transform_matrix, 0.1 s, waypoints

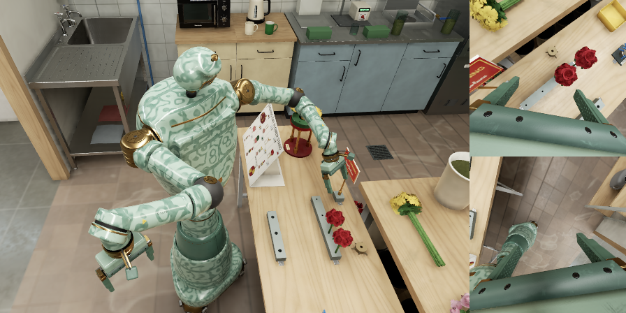R 333 -485 1313, 0 0 -100, 0 -100 0, 110. L 488 392 1077, 49 -1 -87, -3 -100 -1, 108. Base. Camera 790 -587 2118, -49 52 -70, 72 70 2
right matrix: 1.000 0.000 -0.003 0.333 0.000 -1.000 -0.002 -0.485 -0.003 0.002 -1.000 1.313; gripper: 0.110
left matrix: 0.872 -0.026 0.489 0.488 -0.026 -1.000 -0.007 0.392 0.489 -0.007 -0.872 1.077; gripper: 0.108
base: 0.000 0.000 0.000

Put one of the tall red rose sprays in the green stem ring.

right matrix: 1.000 0.000 0.000 0.332 0.000 -1.000 -0.001 -0.485 0.000 0.001 -1.000 1.312
left matrix: 0.871 -0.069 0.486 0.546 -0.063 -0.998 -0.029 0.335 0.487 -0.005 -0.873 1.027
base: 0.000 0.001 0.000
